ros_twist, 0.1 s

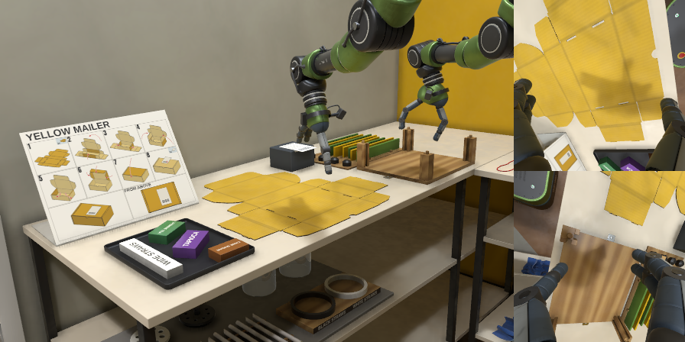R 527 -410 957, 21 25 -94, 89 35 29, 92, tips 0 -55 145, 12 54 146, -12 54 146. L 593 9 949, 19 -15 -97, -87 43 -24, 126, tips 0 93 133, 12 -94 134, -12 -94 134. Base. Camera -307 1022 1306, 72 -64 -28, -67 -74 -5

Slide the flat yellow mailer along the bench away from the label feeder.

right_twist: {linear: {x: 0.077, y: 0.149, z: 0.035}, angular: {x: 0.42, y: -0.68, z: 0.86}}
right_gripper: {position: 0.078}
right_thumb: {thumb_x: 0.000, thumb_y: 0.126, thumb_z: -0.001}
right_index: {index_x: 0.000, index_y: -0.107, index_z: -0.002}
right_middle: {middle_x: 0.000, middle_y: -0.107, middle_z: -0.002}
left_twist: {linear: {x: 0.037, y: -0.041, z: -0.003}, angular: {x: 0.03, y: -0.40, z: -1.12}}
left_gripper: {position: 0.126}
left_thumb: {thumb_x: 0.000, thumb_y: 0.042, thumb_z: -0.016}
left_index: {index_x: 0.000, index_y: -0.028, index_z: -0.020}
left_middle: {middle_x: 0.000, middle_y: -0.028, middle_z: -0.020}
cmd_vel: {linear: {x: 0.000, y: 0.000}, angular: {z: 0.00}}
